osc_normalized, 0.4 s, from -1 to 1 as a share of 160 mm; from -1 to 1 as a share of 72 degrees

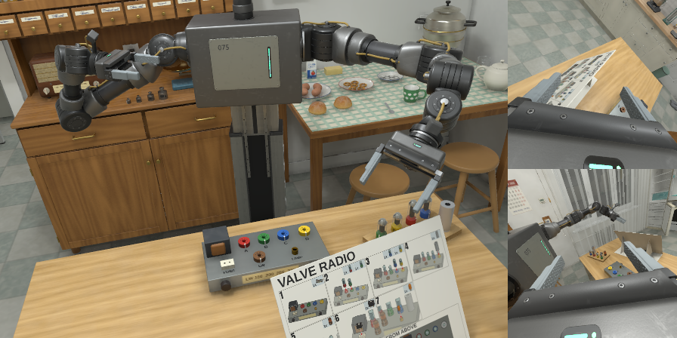R 336 -255 523, 22 97 -7, 97 -22 -2, 110. L 737 334 367, 58 -58 -57, -58 -79 20, 110. Base. Camera 1503 130 912, -85 -8 -53, -5 100 -7

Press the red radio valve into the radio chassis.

[0.000, 0.000, 0.000, 0.000, 0.000, 0.000, -1.00, 0.137, 0.415, 0.122, 0.127, 0.018, 0.057, -1.00, 0.000, 0.000, 0.000]
